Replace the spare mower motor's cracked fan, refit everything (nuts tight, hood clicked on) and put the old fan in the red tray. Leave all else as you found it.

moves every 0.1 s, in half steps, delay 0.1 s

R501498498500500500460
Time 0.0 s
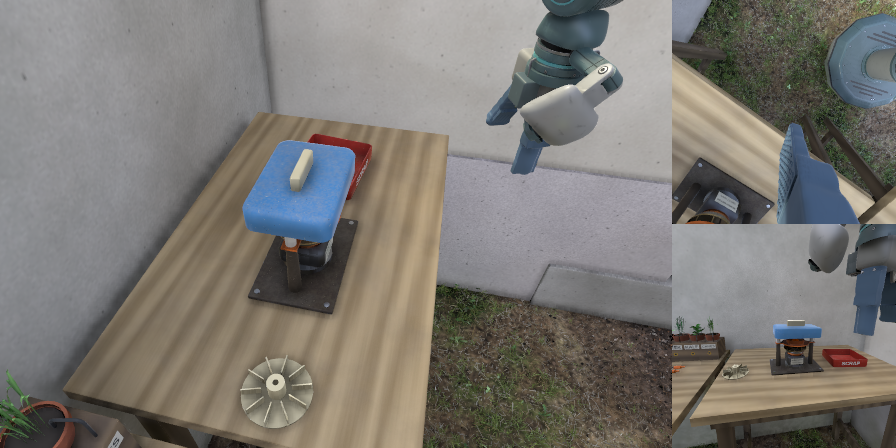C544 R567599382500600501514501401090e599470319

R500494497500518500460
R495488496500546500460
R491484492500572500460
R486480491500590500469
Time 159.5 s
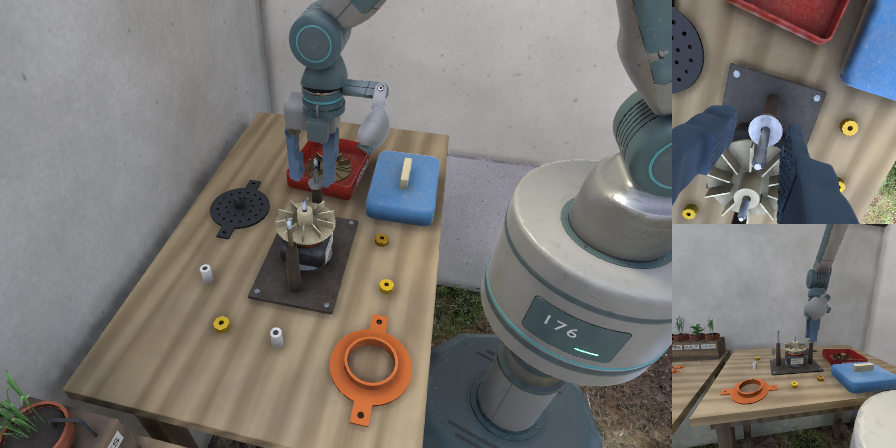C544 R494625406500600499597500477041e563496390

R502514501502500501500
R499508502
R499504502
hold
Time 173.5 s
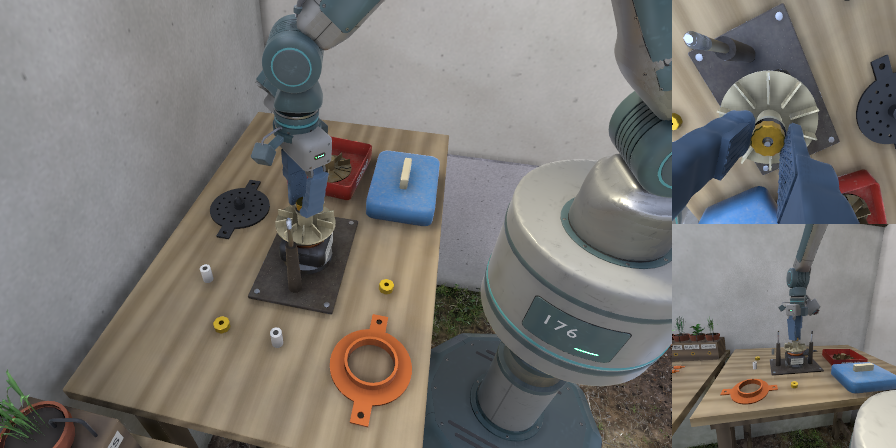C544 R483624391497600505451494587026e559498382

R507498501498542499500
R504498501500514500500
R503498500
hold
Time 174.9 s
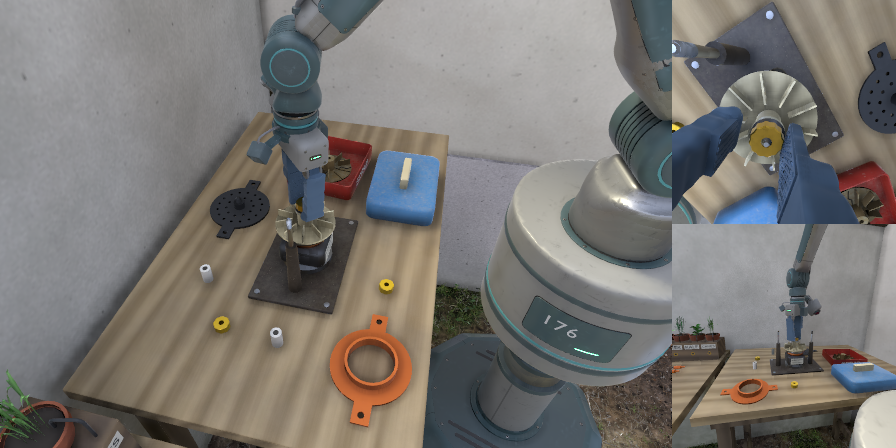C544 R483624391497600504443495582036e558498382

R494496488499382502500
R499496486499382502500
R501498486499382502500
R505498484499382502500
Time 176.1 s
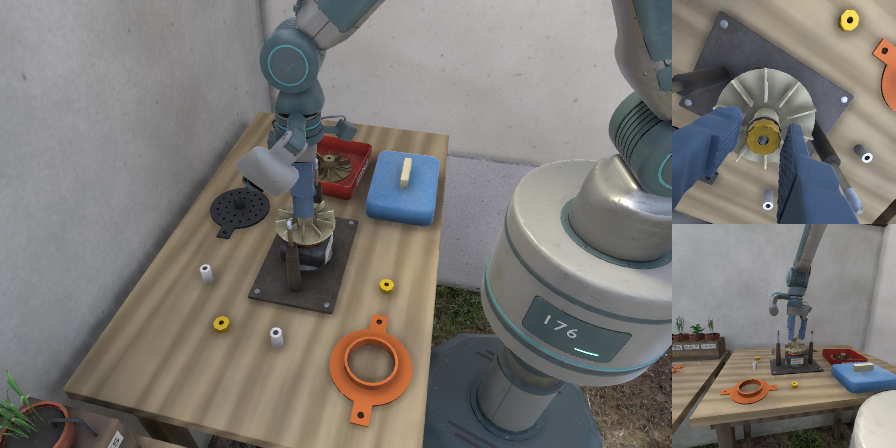C544 R486624384500600494513494401036e559498382

R515498510498384499500
R513498513500382500500
R510498516500382500500
R507496516500382500500
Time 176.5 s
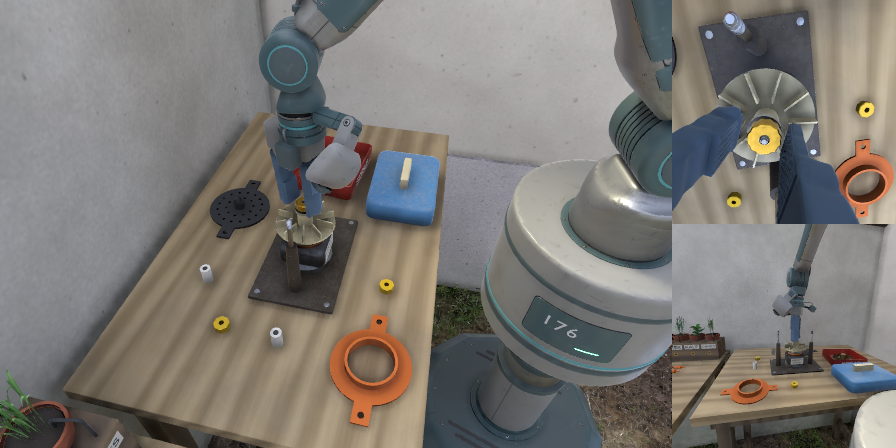C544 R488624386505600496578493438036e558498382

R505496517498382499500
R499498517498382499500
R496498517500384500500
R493498515500384500500
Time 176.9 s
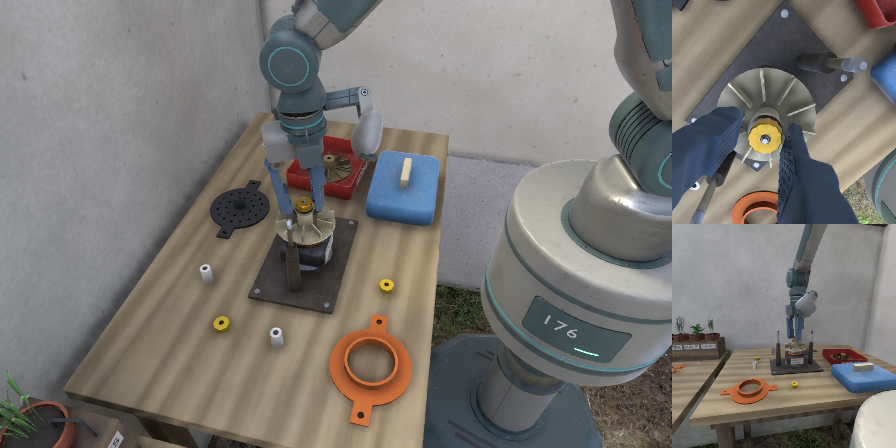C544 R489624390507600502594493534036e558498382

R491496511500386500500
R491498505502410501500
R494498501500438503500
R498496499500468500500
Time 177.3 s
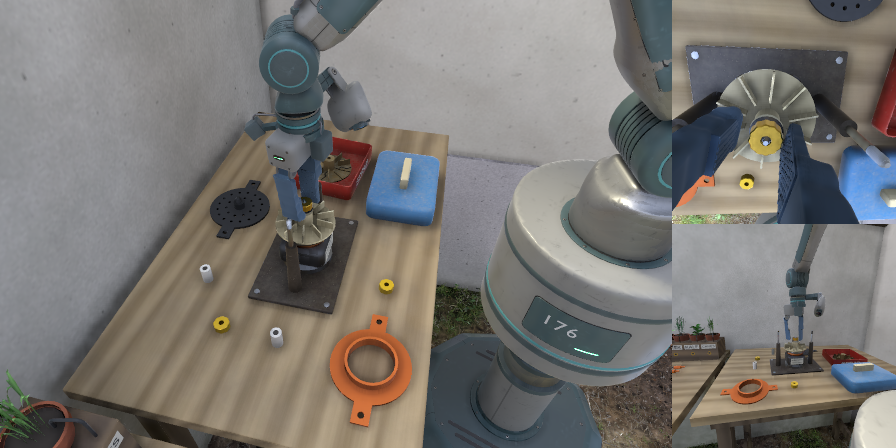C544 R487624392504600506547493588036e558498382

R500496500500490500500
hold
hold
R501498498499502502464
hold
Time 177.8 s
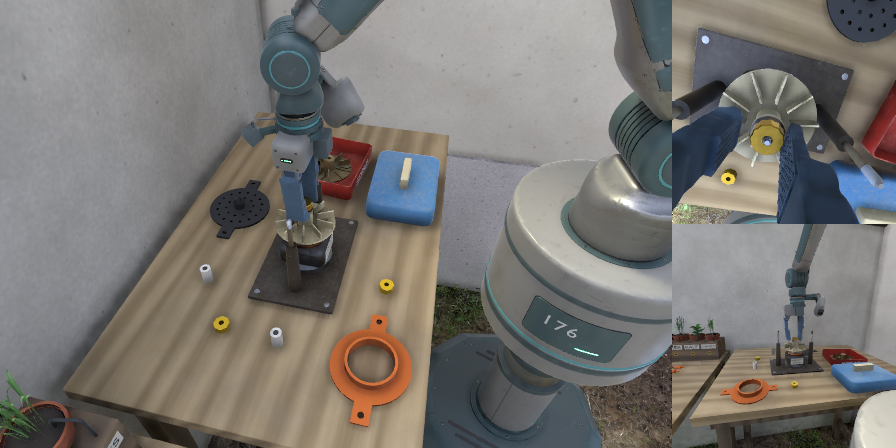C544 R486624392502600507527493596036e558498382

hold
hold
hold
hold
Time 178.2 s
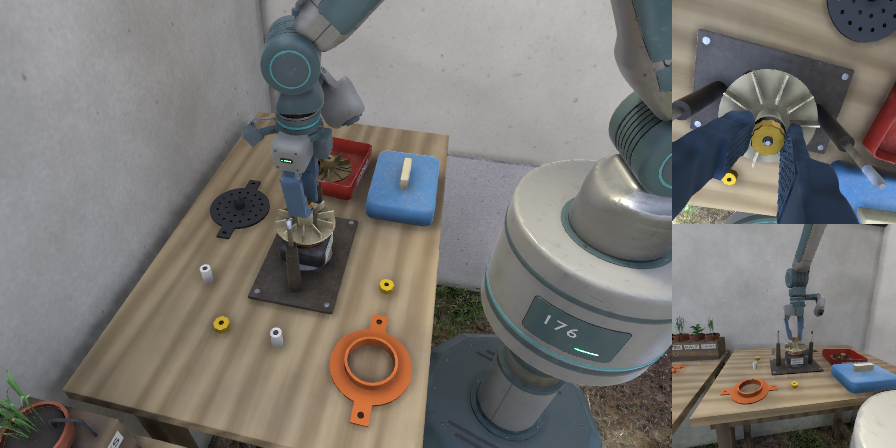C544 R486624392502600507528493596026e558498382

R503498500500506500500
R506498499500530500500
R508498496500558500500
R511498493500586500500
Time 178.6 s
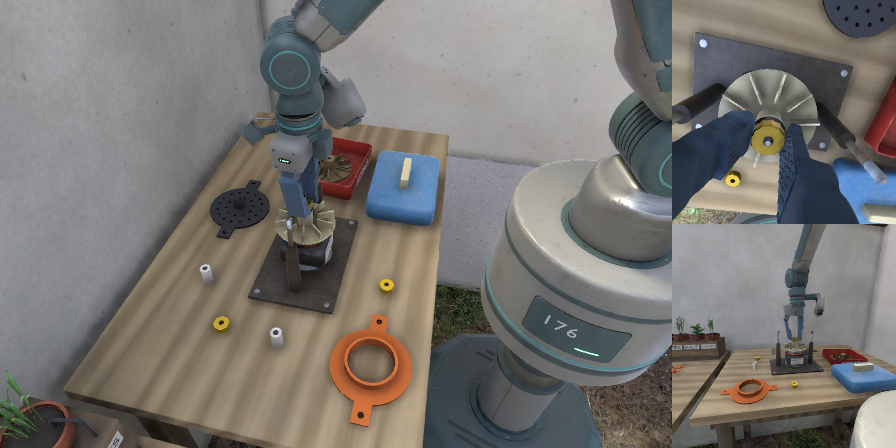C544 R486624392503600507536493593026e558498382

R512498492500604500500
R512498489500614500500
R509498486500616500500
R506496487500614500500
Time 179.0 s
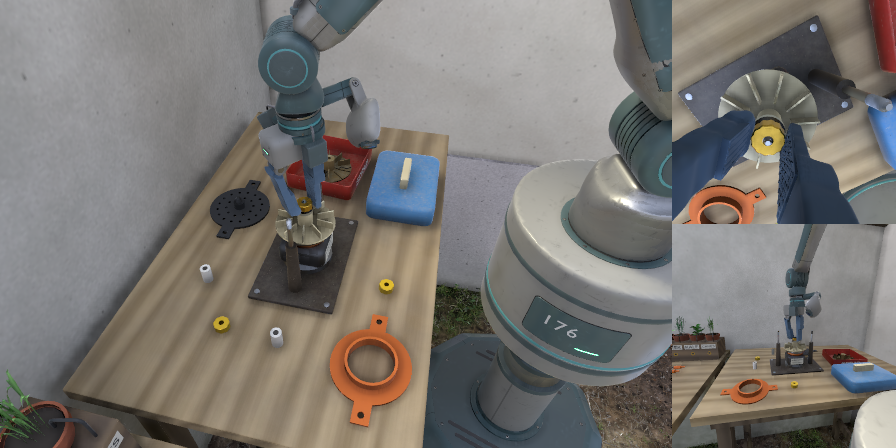C544 R488624390506600504584493554026e558498382

R503496487500614500500
R499496486500614500500
R497496487500614500500
R494496488500614500500
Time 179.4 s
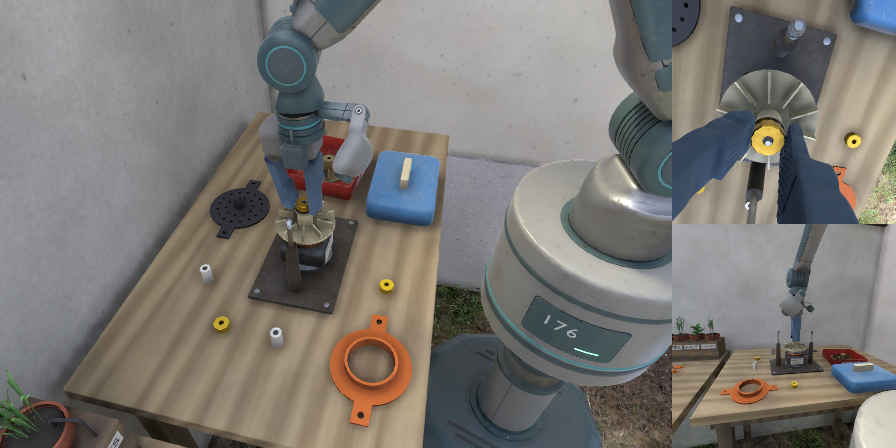C544 R488624387506600498592493460026e558498382

R492496491500614500500
R491498492500614500500
R489498494500614500500
R488498498500614500500
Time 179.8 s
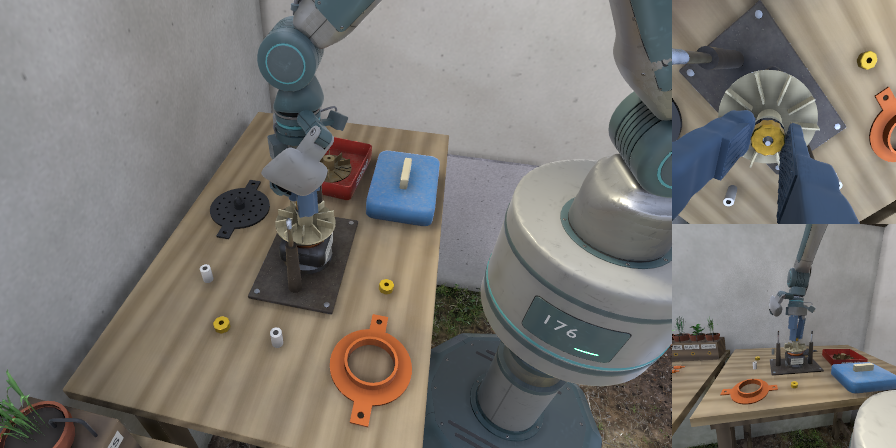C544 R486624385502600494529493405026e558498383

R489498501499614502500
R489498504500614500500
R492498507500616500500
R492498509502616501500
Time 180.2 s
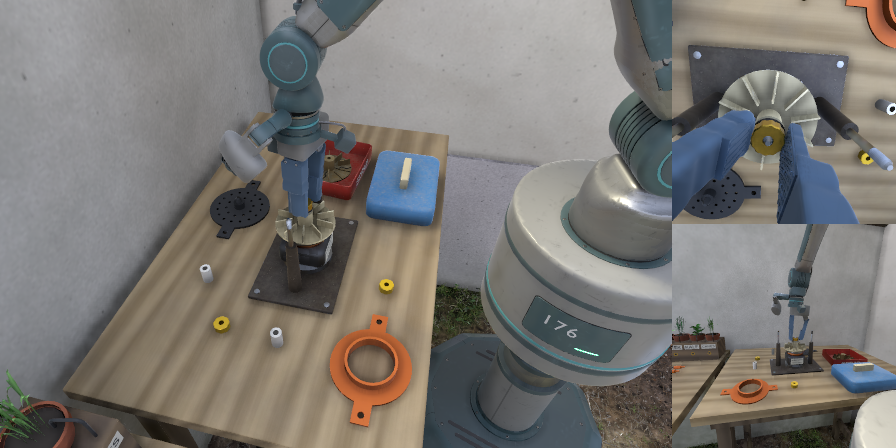C544 R483624386497600494446493416026e558498383

R496498512502614501500
R498498512503614500500
R500498513501614498500
R504498514501614498500
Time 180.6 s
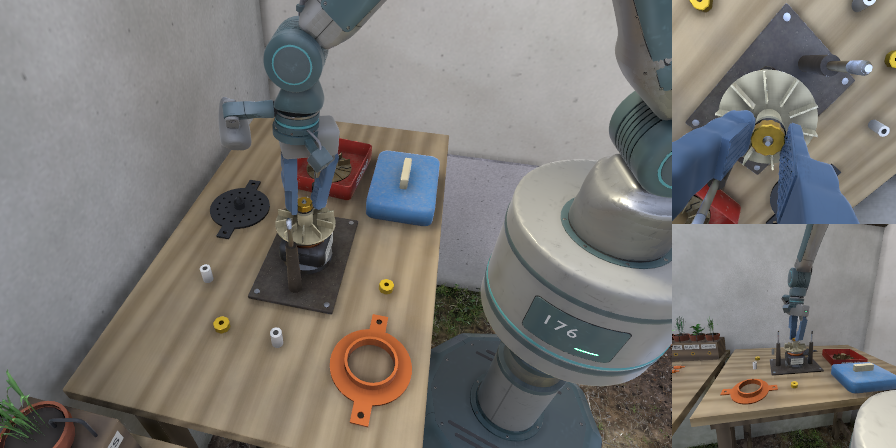C544 R482624388493600499401493487026e559497382

R507498513501616498500
R510498510501616498500
R511498509501610498500
R511498506501594498500
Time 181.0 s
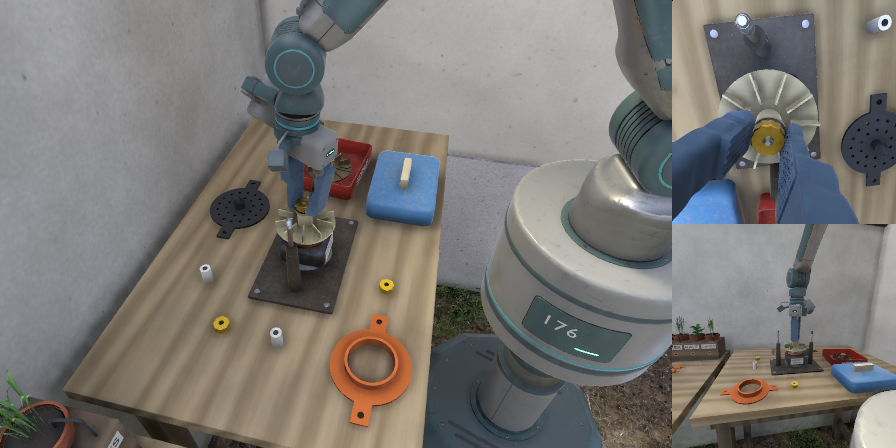C544 R483624391494600505426493567026e559497382

R510498503500574500500
R506498502500542500500
R504498501500514500500
hold
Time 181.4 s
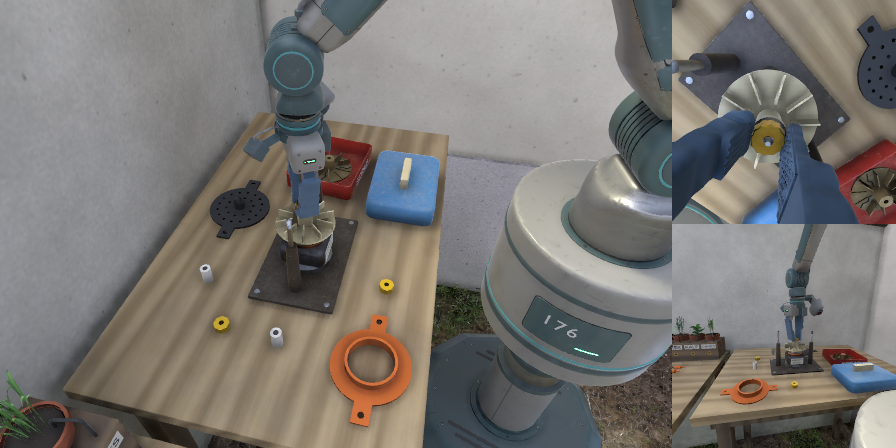C544 R484624392498600507470493595026e558498382

hold
R502498501500500500510
hold
hold
hold
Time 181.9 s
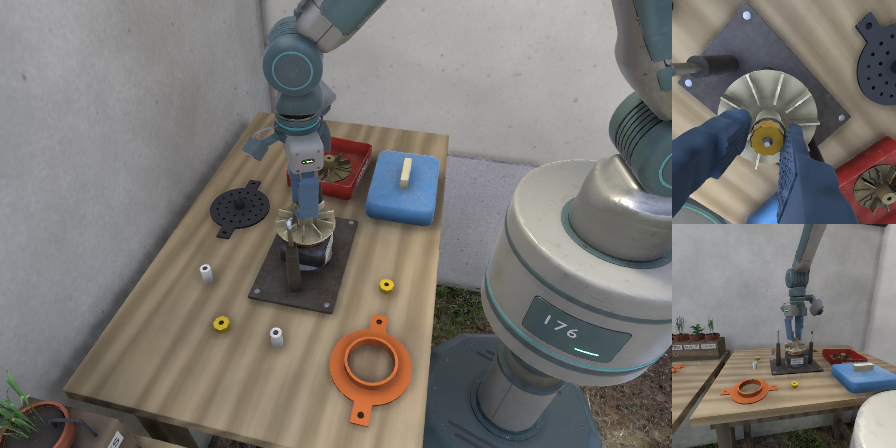C544 R484624392498600507473493596037e558498382

R503496500500486500500
R499496502500466500500
R493496499500438500500
R491498495499406502500
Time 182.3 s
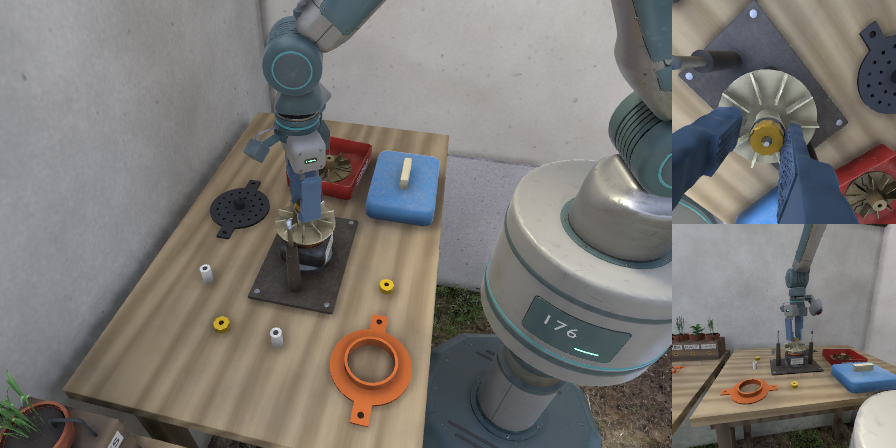C544 R484624392498600507466493594036e558498382

R490498490499388502500
R493496487500382503500
R497496485500382503500
R501496483499382502500
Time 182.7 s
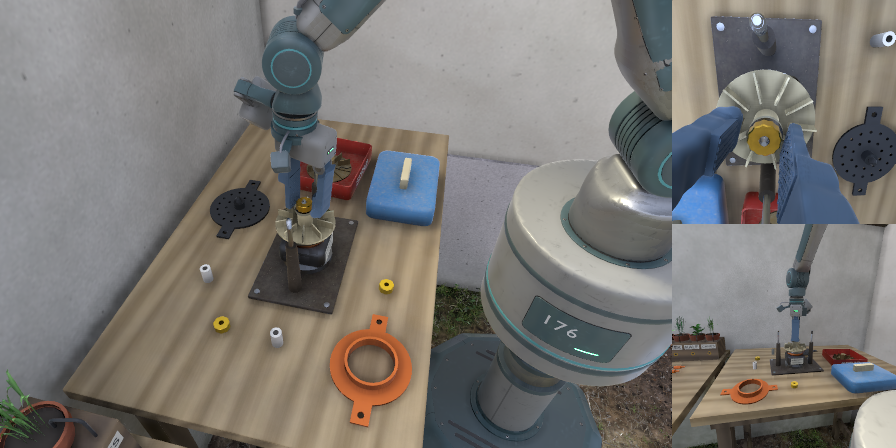C544 R481624390493600503408492538036e559498382

R505498484499382502500
R507498485499382502500
R511496486499382502500
R513496487497382500500
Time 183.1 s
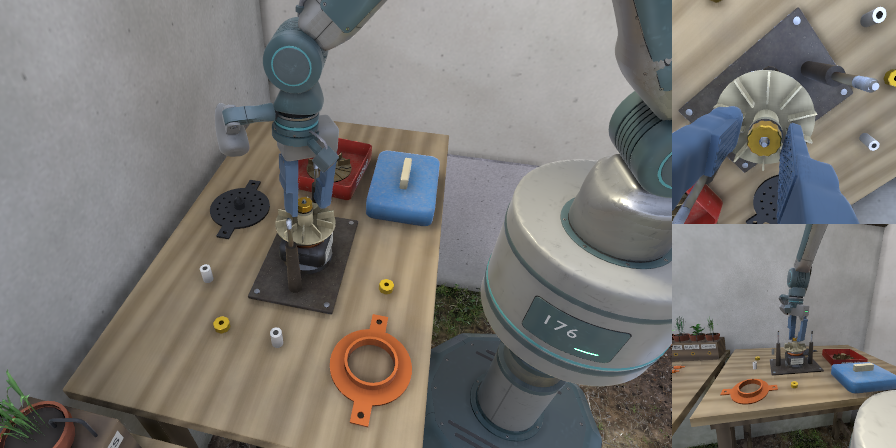C544 R482624386493600497412492452036e559497382

R518496491497382500500
R518498494497382500500
R520498498497382500500
R519498502499382502500
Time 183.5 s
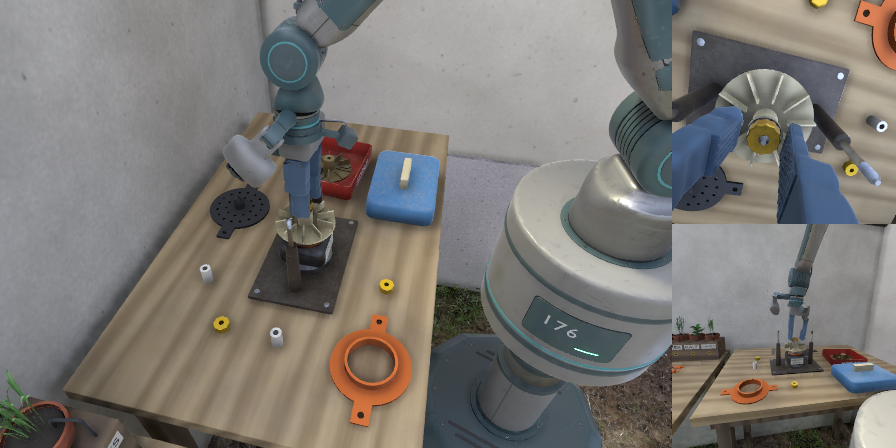C544 R484624384498600492471492405036e558498383

R518496507499382502500
R518496509498382499500
R516498513498382499500
R511498514498382499500
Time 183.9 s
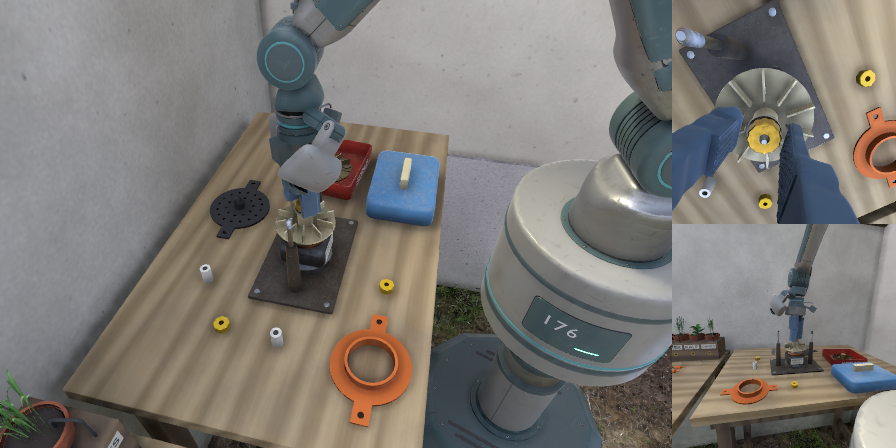C544 R488624385506600493565491425036e558498383

R510496516500382500500
R506496518500382500500
R502496517500382500500
R496498517500382500500
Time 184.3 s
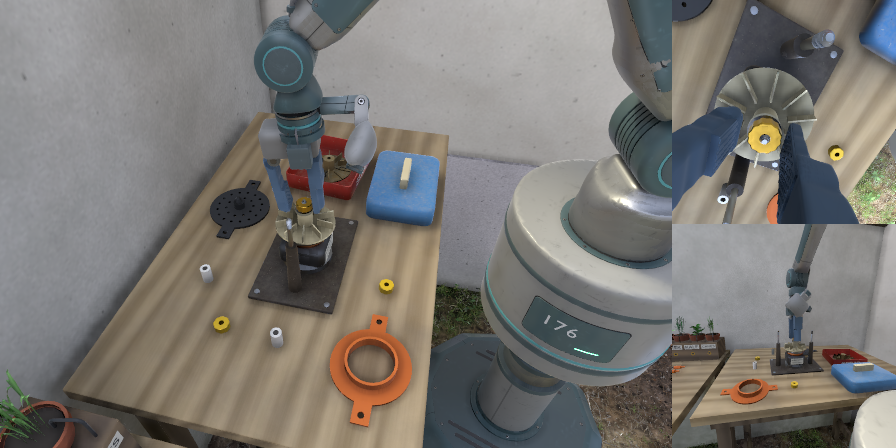C544 R489624389509600500599491504036e557499382

R495498516500382500500
R491498514500382500500
R491496508502398501500
R493496502502424501500
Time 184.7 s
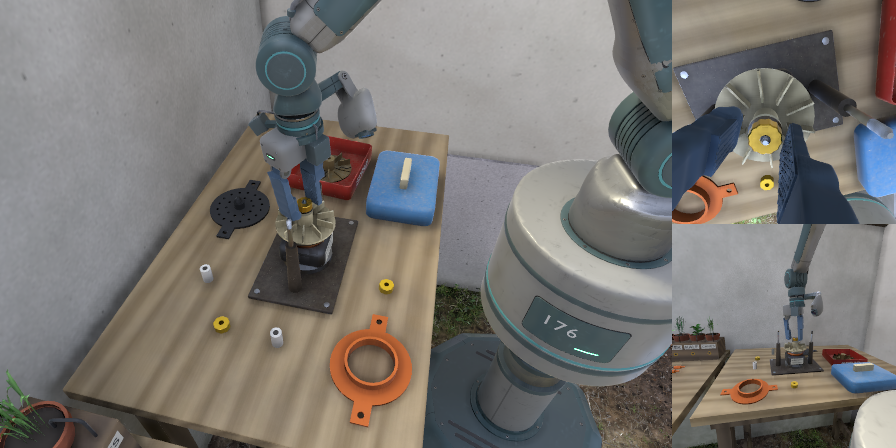C544 R488624392506600507559490580036e557498382

R496498499502454501500
R498498499500480500500
R500498500
hold
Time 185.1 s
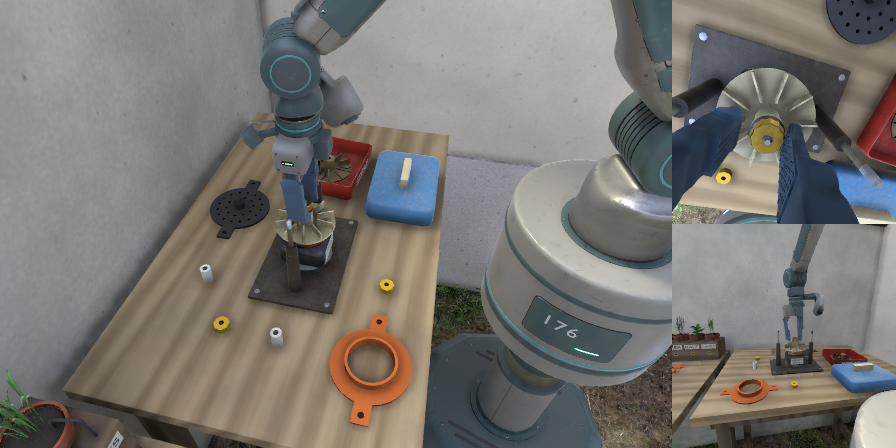C544 R486624392503599510524490597036e558498381

hold
R503498500502502501464
hold
R503498500500500500500
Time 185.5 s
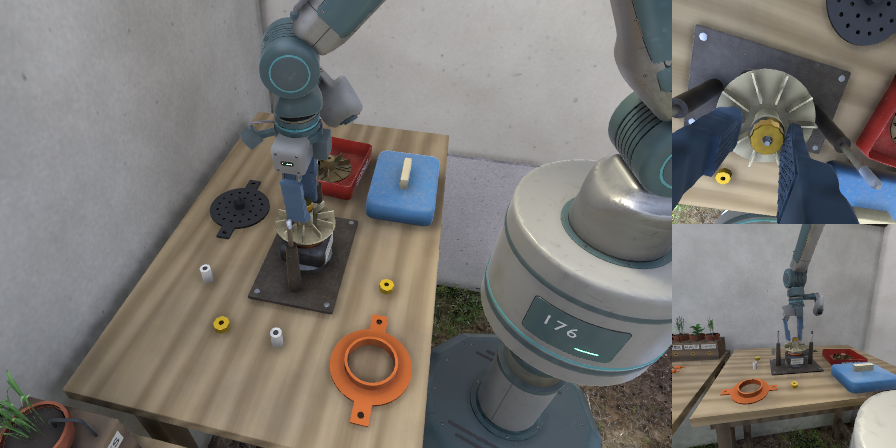C544 R486624392503599510524490597036e558498381

hold
hold
hold
R506498499499516502500
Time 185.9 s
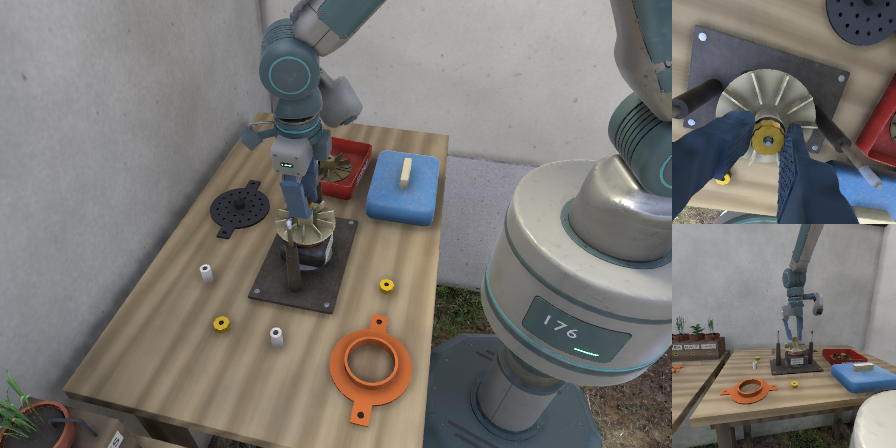C544 R486624392503599511524489596026e558498381

R507498498499544502500
R511498496500572500500
R513498493498596499500
R513498490498610499500
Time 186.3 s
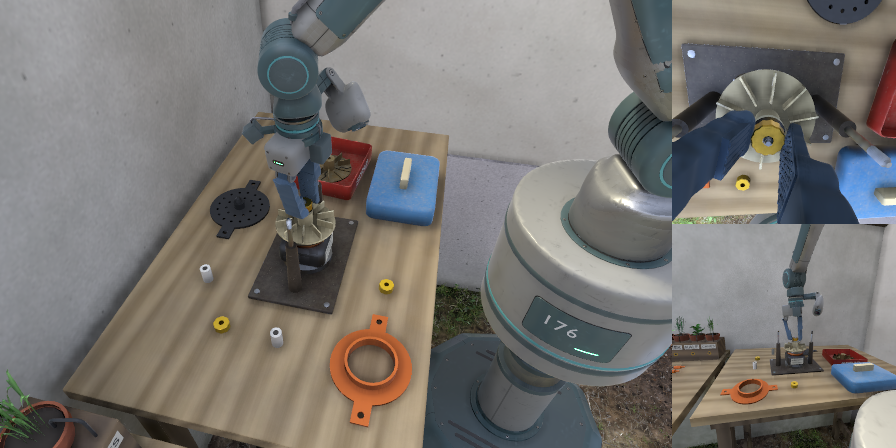C544 R487624391505599510552489585026e557498381

R510498488500614500500
R509496486500614500500
R504496485500614500500
R501496486500614500500
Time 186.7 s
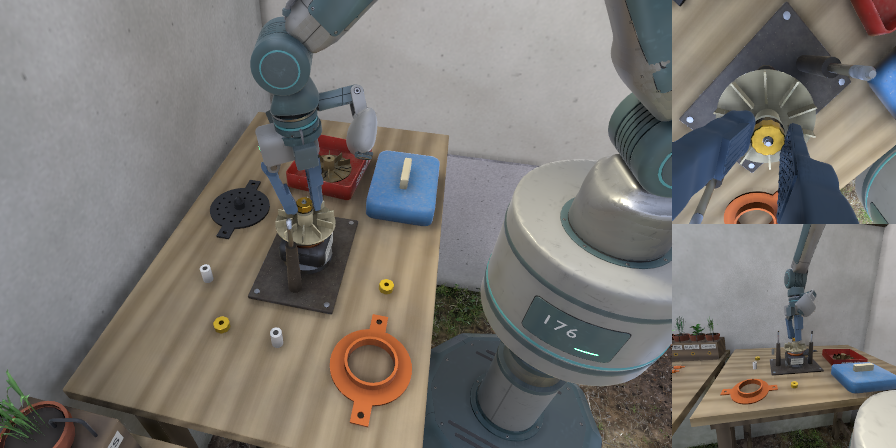C544 R489624389510599502598489517026e556499382

R499496486500614500500
R496496486500614500500
R492496488500614500500
R490498490500614500500
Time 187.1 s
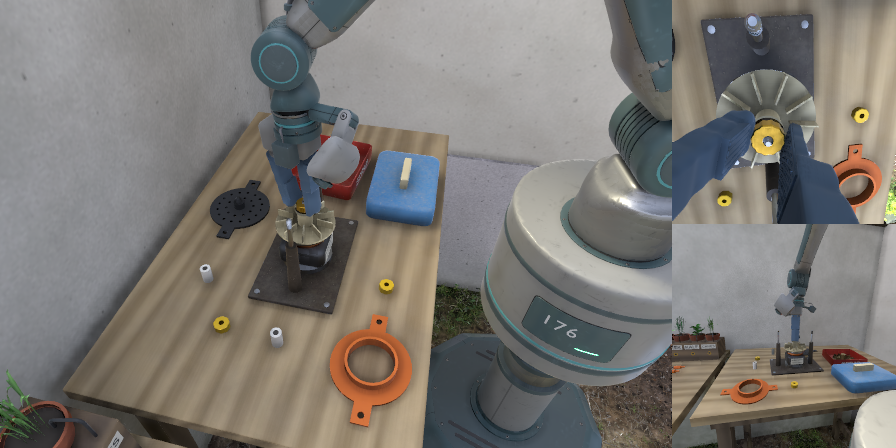C544 R488624387509599494583490445026e557499383

R489498494500614500500
R488498496500614500500
R488498498500614500500
R489498501502614501500
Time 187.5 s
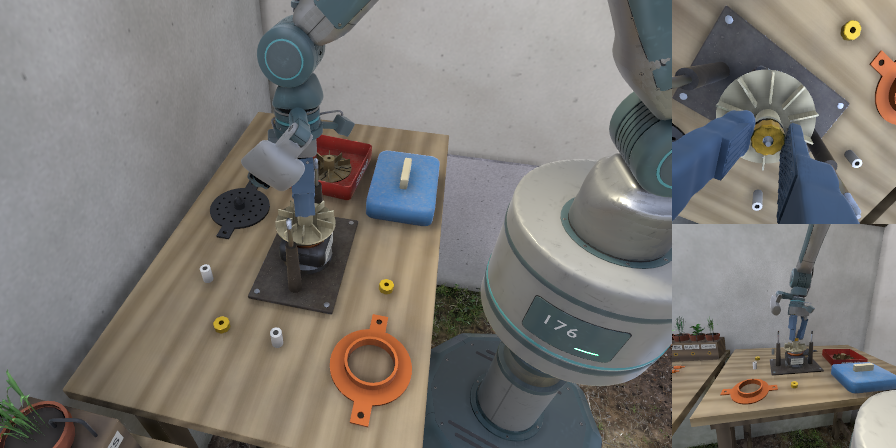C544 R485624385500599489500489401026e558498384

R489498504502614501500
R491498508500614500500
R492498509501614498500
R496498512503614500500
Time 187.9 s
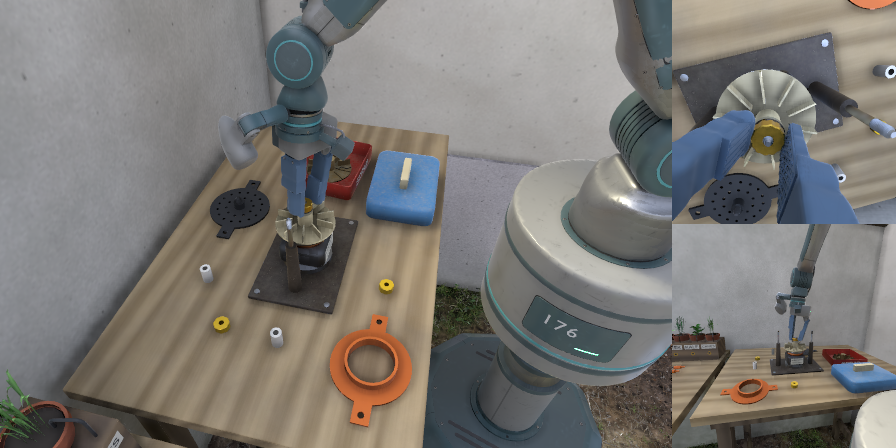C544 R482624386492599493425489435026e560497383

R499498514503616500500
R501498514500616500500
R504498514500614500500
R508498512501614498500
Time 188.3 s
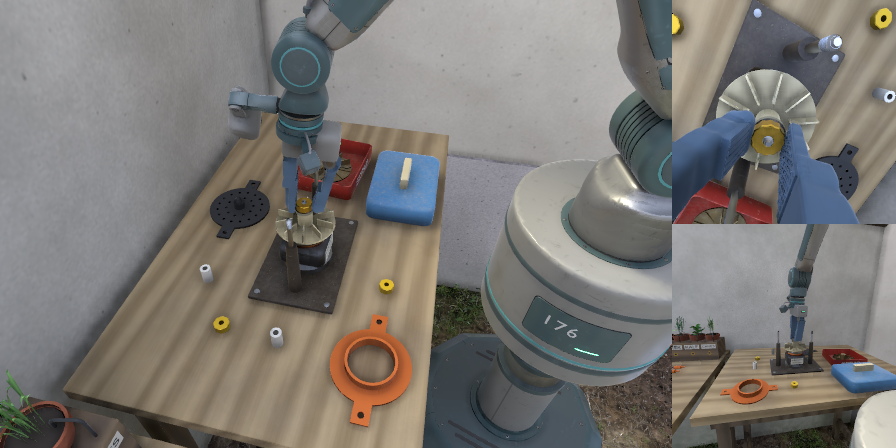C544 R482624389489599501402489516026e560497382

R511498512501614498500
R511498509501604498500
R511498506501586498500
R507498503500558500500
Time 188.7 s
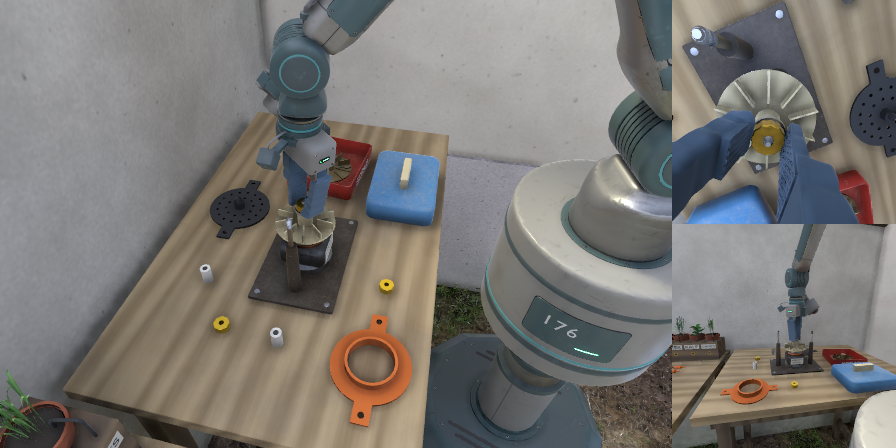C544 R483624391494599509446489583026e559497381

R504498501500526500500
hold
hold
R502498501500498500510
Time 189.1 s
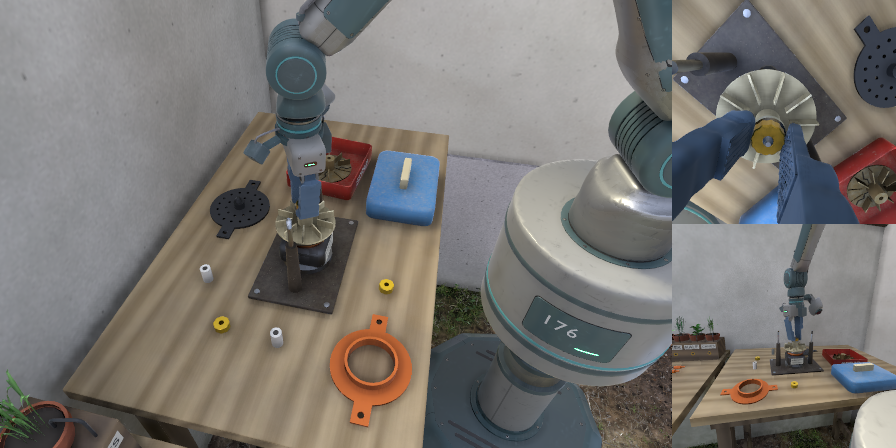C544 R484624392497599510470490595026e559497381

hold
hold
hold
R503496500500496500500
R500496500500480500500
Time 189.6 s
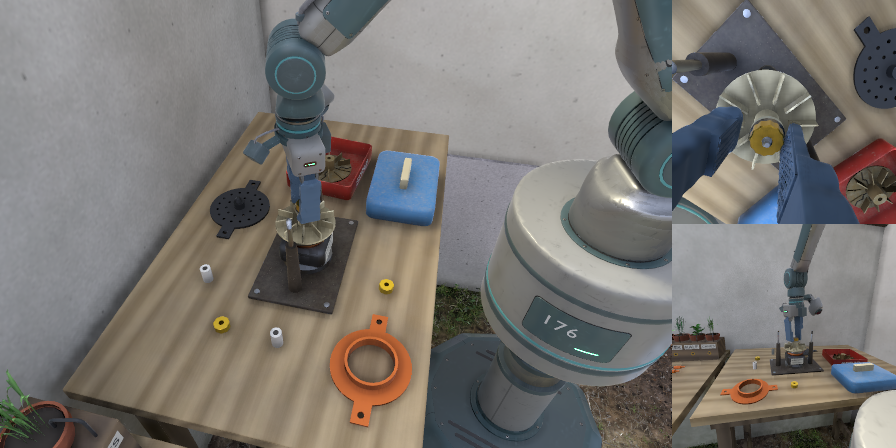C544 R484624392497599510469490595036e559497381

R497496500500460500500
R494496498502432501500
R492498494500408503500
R492496491499400502500
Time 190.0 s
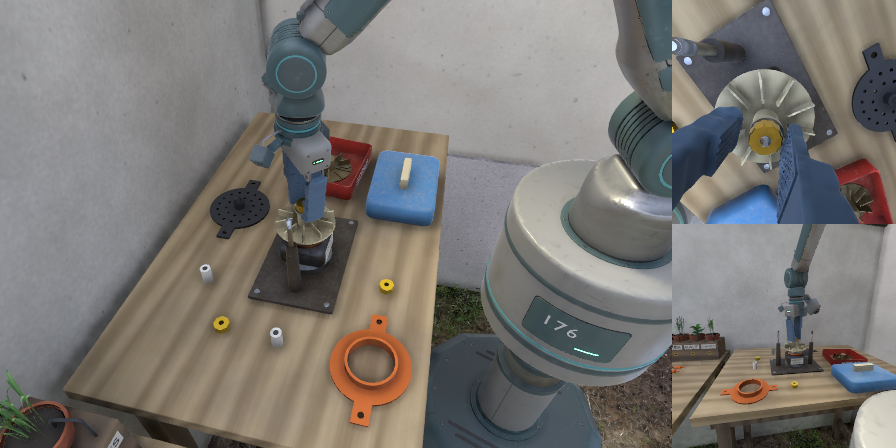C544 R483624392495599509450489586036e559497381

R493496489499398502500
R497496487500398503500
R501498486500398503500
R504496485499398502500
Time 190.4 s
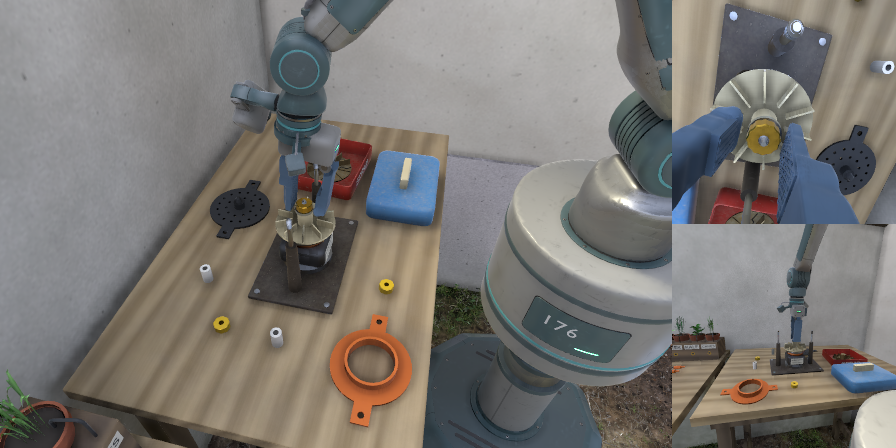C544 R481624389489599502402488519036e560497382

R506496487499398502500
R509496486497396503500
R511498486496396502500
R513498490497398500500
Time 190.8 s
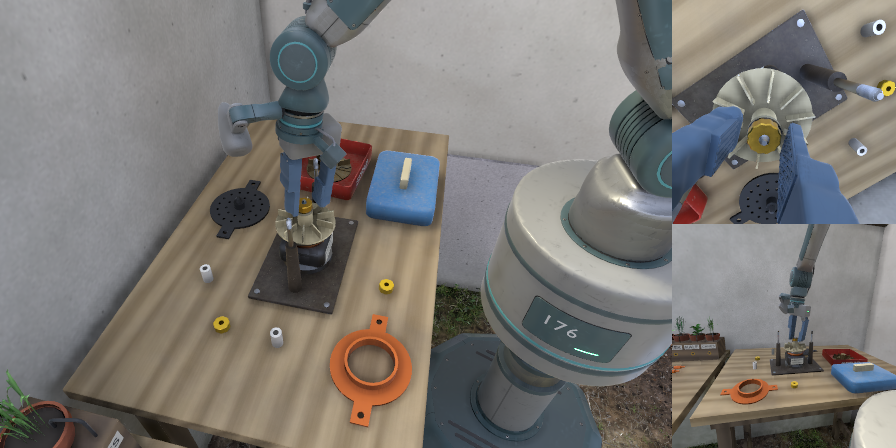C544 R482624386489599493417487445036e560497383

R513496493499402502500
R513496497499422502500
R512498502499446502500
R507498503498472499500
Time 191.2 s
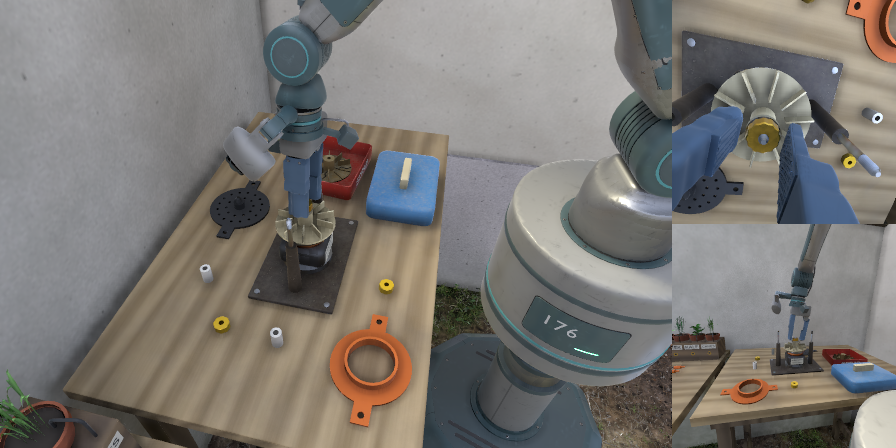C544 R484623384496599487472487405036e559497384

R504498501498490499500
hold
hold
R504496501500502500464
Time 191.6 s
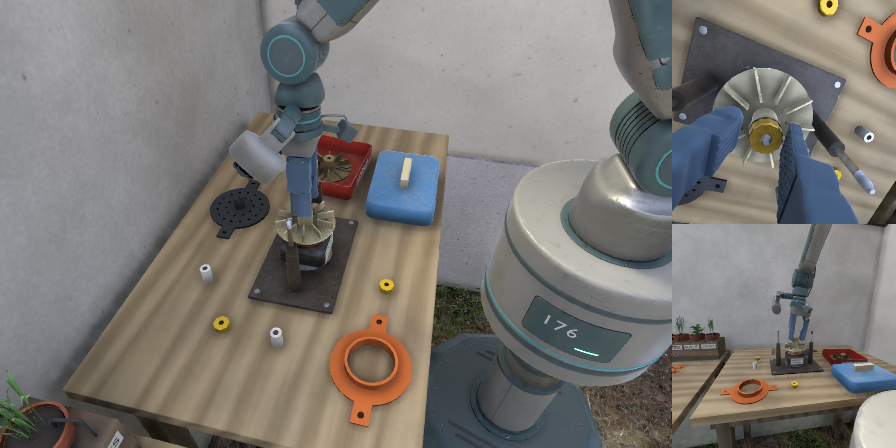C544 R484624385498599486485486402036e558498384

hold
hold
R502498501
hold
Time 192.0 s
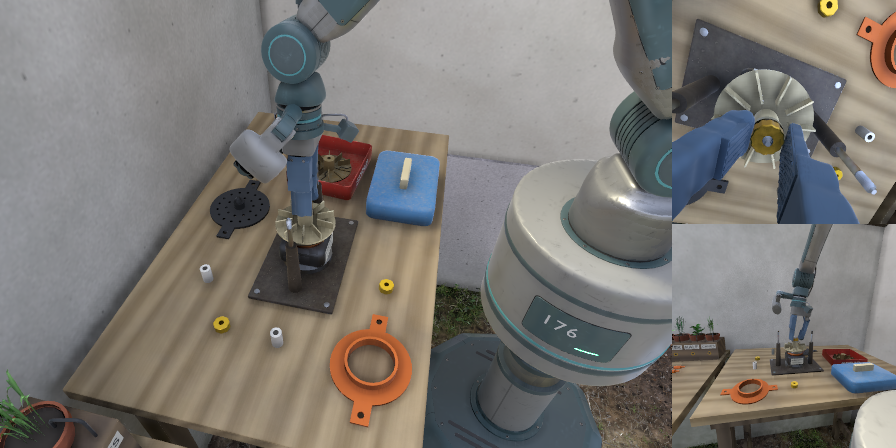C544 R485624385498599486484486402026e559498385

hold
R501498498502504501500
R498498499502528501500
R494498501502558501500
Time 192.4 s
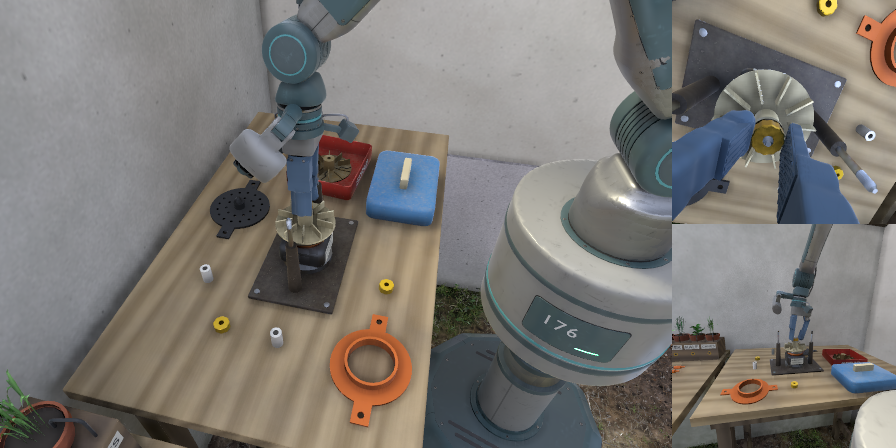C544 R485624385497599486481486403026e559498385

R492498504501588498500
R489498507501608498500
R492498509503614500500
R494498511503612500500
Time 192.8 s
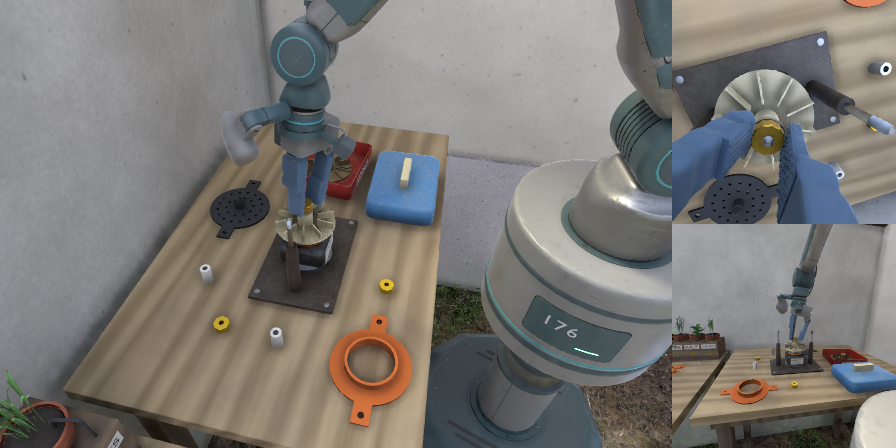C544 R482624386490599491424486437026e560497384

R497498513501612498500
R499498514501612498500
R503498515501612498500
R506498515500612500500
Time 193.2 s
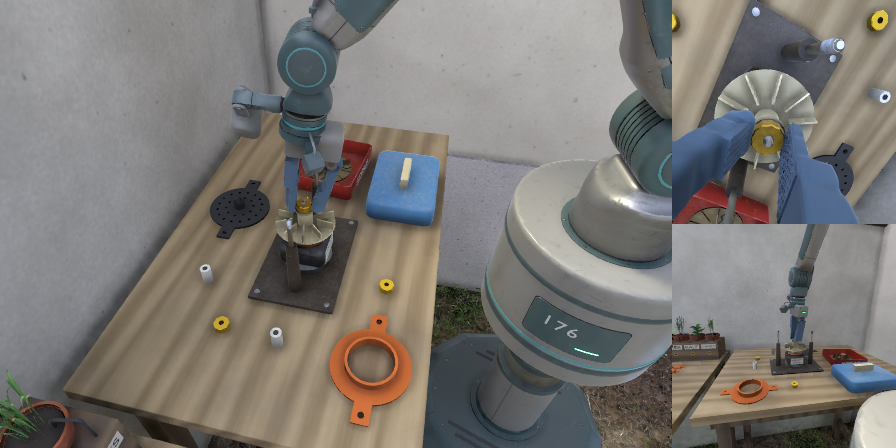C544 R481624389486599500401486504026e561496382

R508498512502602501500
R508500509502584501500
R506500505500556500500
hold
